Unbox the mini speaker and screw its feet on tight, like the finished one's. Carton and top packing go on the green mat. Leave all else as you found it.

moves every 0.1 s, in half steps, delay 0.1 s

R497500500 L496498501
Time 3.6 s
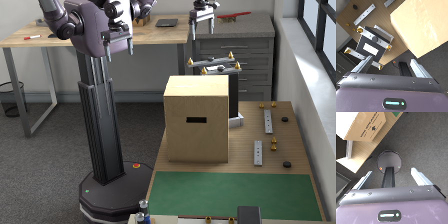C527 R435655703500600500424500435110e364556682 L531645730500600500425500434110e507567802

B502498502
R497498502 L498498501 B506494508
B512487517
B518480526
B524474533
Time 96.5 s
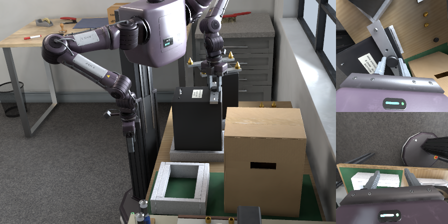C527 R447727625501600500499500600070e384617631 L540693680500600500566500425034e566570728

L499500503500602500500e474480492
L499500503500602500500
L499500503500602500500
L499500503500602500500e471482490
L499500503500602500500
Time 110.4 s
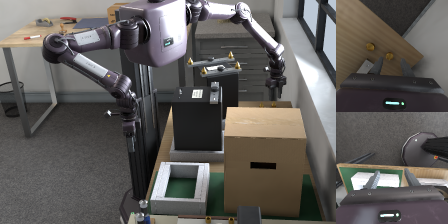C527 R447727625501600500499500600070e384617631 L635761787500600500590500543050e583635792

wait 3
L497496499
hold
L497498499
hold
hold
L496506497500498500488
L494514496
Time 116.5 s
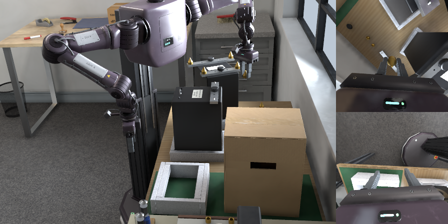C527 R447727625500600500499500600070e384617631 L577691708500600499431500572025e589602776

L445476435500464500500e495432410
L447480435501464502500e494454412
L447482435501464502500e494478414
L446484433498466501500e494490417
L446486433498466501500e489494417
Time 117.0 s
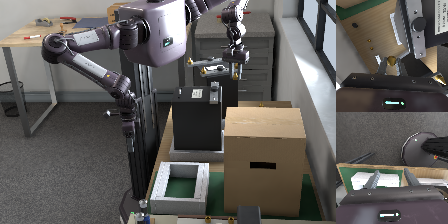C527 R447727625501600500499500600070e384617631 L562685689500600501411500545025e587591752

L444488434500464500500e479484415
L442492434500464500500e469478413
L441492433498464501500e468488418
L442496434498466501500e469502422
L449502440500468500500
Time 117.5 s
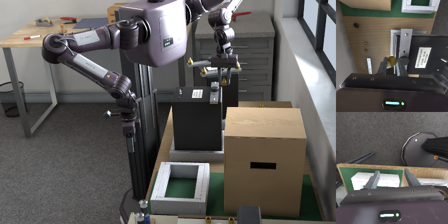C527 R447727625501600500499500600070e384617631 L547683670500600500401500513025e580588729

L459506451500472500500
L467512463498478501500
L475512476497486499500
L485512487498492501500
L493510494500496500500
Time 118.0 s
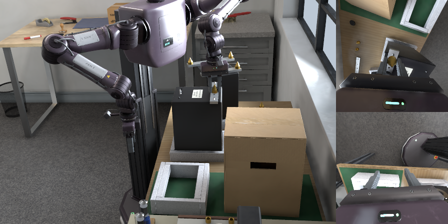C527 R447727625501600500499500600070e384617631 L537686658500600500400500492025e575592717

L498508501
hold
hold
hold
hold
hold
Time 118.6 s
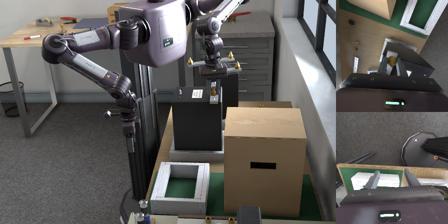C527 R447727625501600500499500600070e384617631 L536687658500600501400500491025e574592716

L502498504
L503498505
hold
hold
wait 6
L499502503498500501500
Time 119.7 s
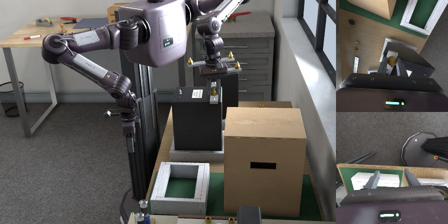C527 R447727625501600500499500600070e384617631 L537687658500600501400500491025e575592716

L499506503
L500512504
L500514504
L499514503
L499512503
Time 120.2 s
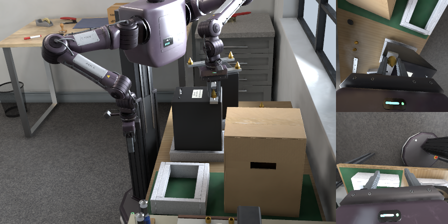C527 R447727625501600500499500600070e384617631 L537691658500600500400500491025e575594716

L500510504
L500508504
hold
L499500503
hold
hold
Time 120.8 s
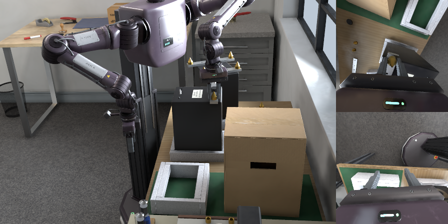C527 R447727625501600500499500600070e384617631 L537692658500600500400500491025e575595715

L499500503500542500500e489484496
L499500503500586500500
L499500503498602501500
L499500503498600501500e483472497
L499500503500600500500
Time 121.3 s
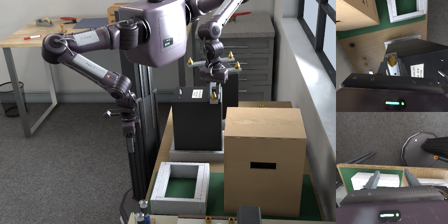C527 R447727625501600500499500600070e384617631 L537692658500600500418500557025e572589715

L499500503499602498500
L499500503497602499500e480474496
L499500503498602501500
L499500503497602499500
L499500503497602499500e473474495
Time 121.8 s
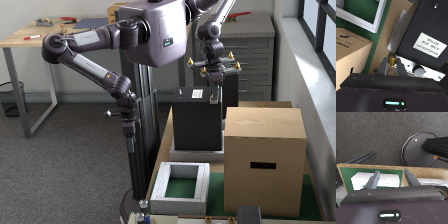C527 R447727625501600500499500600070e384617631 L537693658500600500501500600025e567582715

L499500503498600501500
L499500503498600501500
L499500503497602499500e471476494
L499500503497602499500
L499500503498600501500
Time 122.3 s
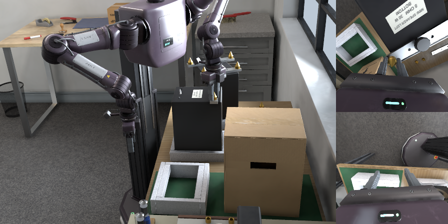C527 R447727625501600500499500600070e384617631 L537693658500600500583500556025e559575714

L497500504500600500500e465478492
L497500504500602500500e475486494
L497500504498602501500
L499500503498602501500e498502496
L499500503500600500500e502504495
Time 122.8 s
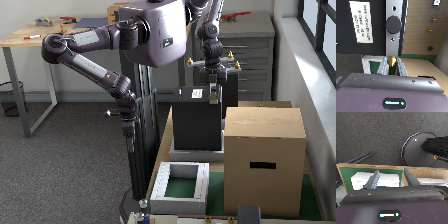C527 R447727625501600500499500600070e384617631 L537693658500600500593500464025e554571713

L499500503500600500500e500504496
L499500503498602501500e501504497
L499500503498602501500e501504497
L499500503497600499500e503504496
L499500503497600499500e504506498
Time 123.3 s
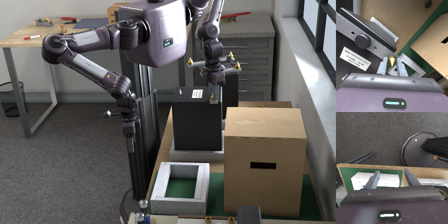C527 R447727625501600500499500600070e384617631 L537693658500600500524500403025e554571713

L499500503500602500500e496502497
L499500503500602500500
L499500503498594501500
L499500503498558501500
L499500503498520501500
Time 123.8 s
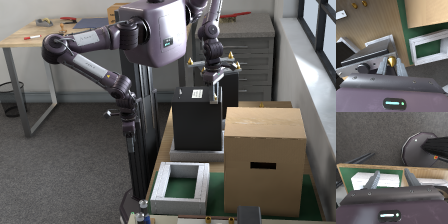C527 R447727625501600500499500600070e384617631 L537693658500600500445500417025e551569713

hold
hold
L499500503500500500510
hold
hold
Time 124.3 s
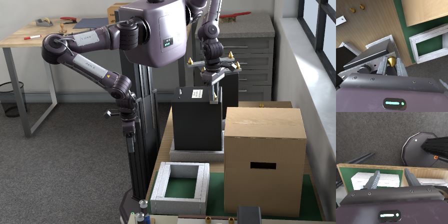C527 R447727625501600500499500600070e384617631 L537693658500600500443500418025e550569713

hold
hold
hold
L500498504498492501500
L501498502498456501500
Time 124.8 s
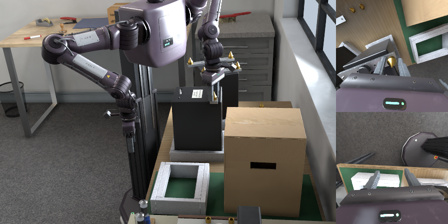C527 R447727625501600500499500600070e384617631 L537693658500600500445500416035e551569713

L501498502500418500500
L501498502500400500500
L501498502500398500500
L499498503500398500500
L499498503500396500500e524522500
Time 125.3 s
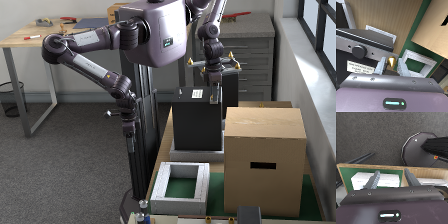C527 R447727625501600500499500600070e384617631 L537693658500600500531500405035e560575714

L499500503500396500500
L500500504500398500500
L500500504500398500500
L499498503501396502500
L499498503500396500500e520526499
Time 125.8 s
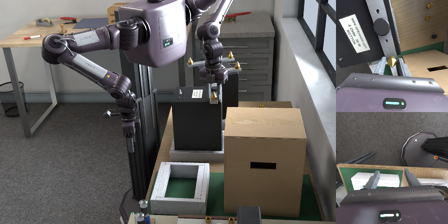C527 R447727625501600500499500600070e384617631 L537693658500600500596500473035e567582715

L499498503500398500500
L499500503500398500500
L499500503500398500500
L500498504500398500500e513524498
L502498504501396502500
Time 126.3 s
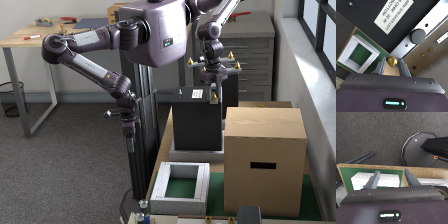C527 R447727625501600500499500600070e384617631 L537693658500600499576500565035e573590715

L499500503501396502500
L499500503500398500500
L499498503502398499500e507522497
L499498503502396499500
L499500503500398500500e502504499
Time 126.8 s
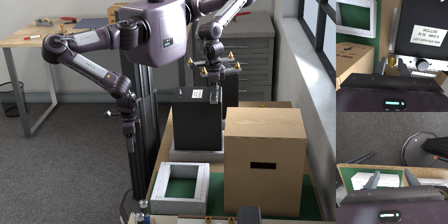C527 R447727625501600500499500600070e384617631 L537693658500600500488500599035e576597715

L500500504500398500500e499500498
L500498504500398500500e500498500
L499498503500396500500e499500498
L499498503500396500500e498504496
L499500503501398502500e496500495
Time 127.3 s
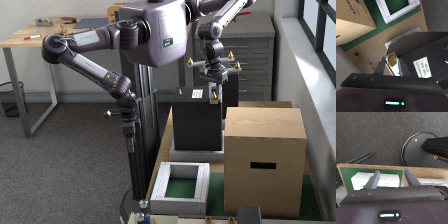C527 R447727625501600500499500600070e384617631 L537693658500600500411500545035e576597715

L499500503501398502500
L499498503500404500500e506516499
L500500504500440500500
hold
L499498503
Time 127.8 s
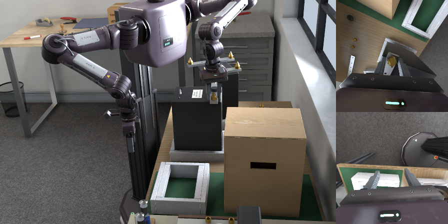C527 R447727625501600500499500600070e384617631 L537693658500600500402500481035e577599716

L499498503500500500482
hold
hold
hold
hold
hold
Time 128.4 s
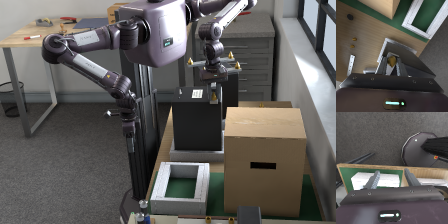C527 R447727625501600500499500600070e384617631 L537693658500600500402500481025e577599715

L499498503500508500500
L499498503498546501500
L499498503498586501500e491476500
L499498503499606498500
L499498503499608498500
L499498503498608501500e486472498
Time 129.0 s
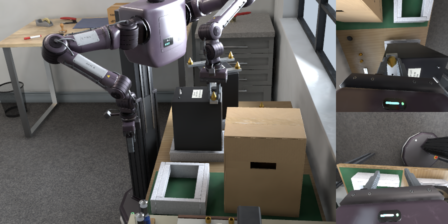C527 R447727625501600500499500600070e384617631 L537693658500600500411500545025e575594715

L499498503498610501500
L499498503497610499500
L499498503497608499500e479470497
L499498503497608499500
L499498503497608499500
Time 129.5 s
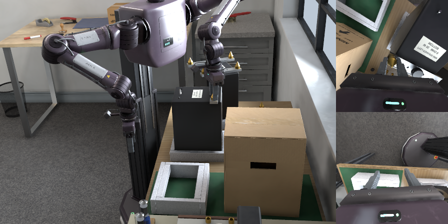C527 R447727625501600500499500600070e384617631 L537693658500600500493500600025e570586715

L499498503497608499500e476472496
L499498503497610499500
L499498503498610501500
L499498503498608501500e471472494
L499498503498608501500
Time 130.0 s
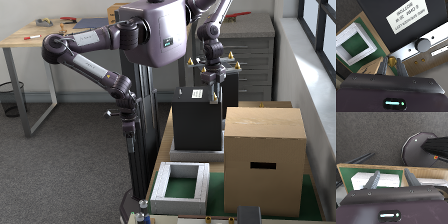C527 R447727625501600500499500600070e384617631 L537693658500600500582500557025e563578714

L499498503498608501500
L499498503497608499500
L499498503497608499500e462474494
L499498503500608500500e473484495
L499498503500610500500e489496496
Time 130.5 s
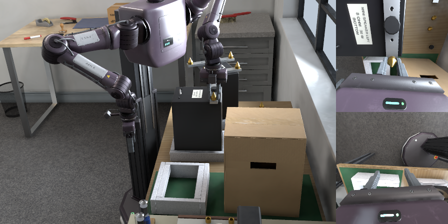C527 R447727625501600500499500600070e384617631 L537693658500600500591500459025e555571713

L499498503498610501500e499500498
L499498503498608501500e504504498
L499498503499608498500e499502498
L499498503499608498500e496502497
L499498503498610501500e504504498
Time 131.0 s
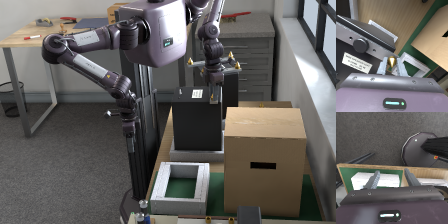C527 R447727625501600500499500600070e384617631 L537693658500600500511500401025e554571713

L499498503498610501500
L499498503498608501500
L499498503497600499500
L499498503497564499500
hold
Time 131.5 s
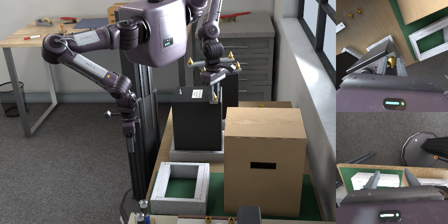C527 R447727625501600500499500600070e384617631 L537693658500600500424500435025e549568712

hold
L499498503500500500500
hold
L499498503500500500510
hold
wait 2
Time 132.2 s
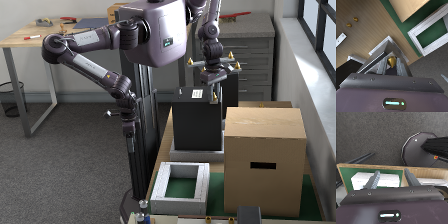C527 R447727625501600500499500600070e384617631 L537693658500600500422500438031e549568712

hold
hold
L500500504500492500500
L500500504500456500500
L499498503500418500500
L501498502500400500500
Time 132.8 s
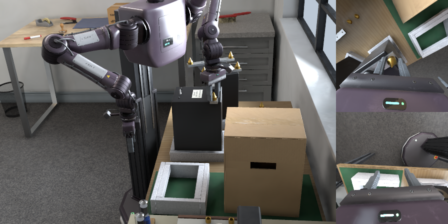C527 R447727625501600500499500600070e384617631 L537693658500600500438500421035e552570713

L502500504500398500500
L502500504500398500500
L499498503500398500500
L499498503500396500500
L499498503500396500500
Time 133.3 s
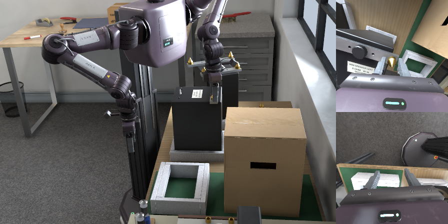C527 R447727625501600500499500600070e384617631 L537693658500600500530500405035e562577714

L499500503500398500500
L499500503500398500500
L502498504500396500500e521524501
L501498502500398500500
L499498503500398500500
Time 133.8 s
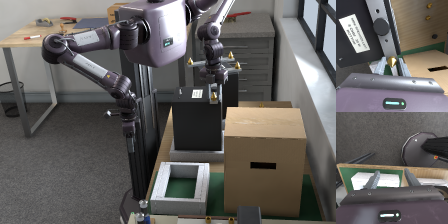C527 R447727625501600500499500600070e384617631 L537693658500600500596500473035e569584715

L499500503500396500500
L500500504500396500500
L500500504500398500500e511524499
L499498503500398500500
L499498503500398500500
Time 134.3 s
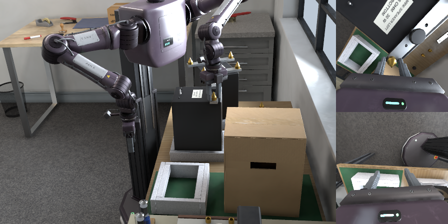C527 R447727625501600500499500600070e384617631 L537693658500600500576500565035e574592715

L499498503500398500500
L499500503500398500500
L499500503501396502500e505516497
L500500504501396502500e496498495
L499498503500398500500
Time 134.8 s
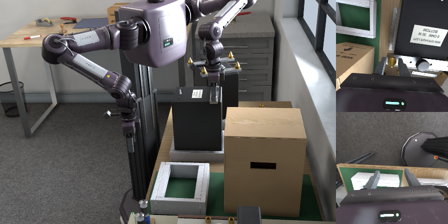C527 R447727625501600500499500600070e384617631 L537693658499600500488500599035e576597716

L499498503500406500500e496496497
L499498503500440500500
hold
L500500504
L502500504500500500481
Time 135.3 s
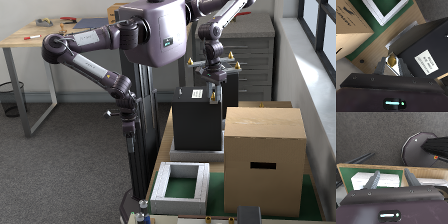C527 R447727625501600500499500600070e384617631 L537693658500600499438500578035e576597715

hold
hold
hold
hold
L499498503
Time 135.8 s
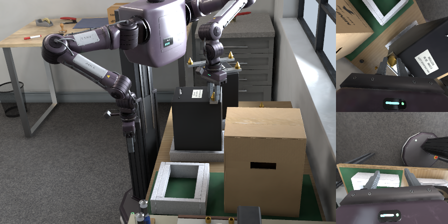C527 R447727625501600500499500600070e384617631 L537693658500600500438500578025e576597716

L499498503500508500500
L499498503500544500500e489482496
L499498503500582500500
L499498503500600500500
L499498503500604500500e482472495
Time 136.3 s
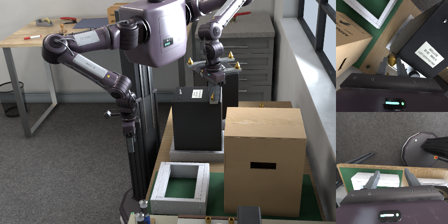C527 R447727625501600500499500600070e384617631 L537693658500600500475500597025e574593715

L499498503500604500500
L499498503497604499500
L499498503497602499500e480472496
L499498503500604500500
L499498503500604500500
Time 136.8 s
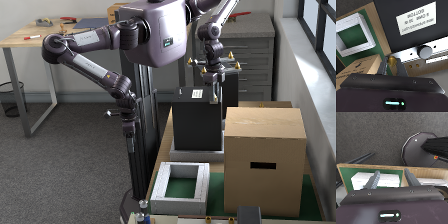C527 R447727625501600500499500600070e384617631 L537693658500600500567500574025e569585714

L500498504497604499500e474472497
L500498504498602501500
L500498504500602500500
L500498504500604500500
L500498504500604500500e468472493
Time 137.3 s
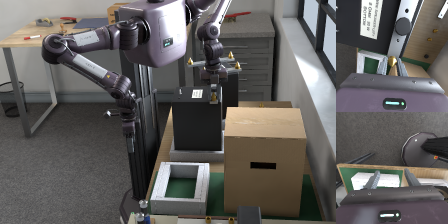C527 R447727625501600500499500600070e384617631 L537693658500600500599500485025e562577714

L500498504497604499500
L500498504497604499500
L500498504500604500500
L500498504499602498500e481492493
L502498504499602498500e495500498
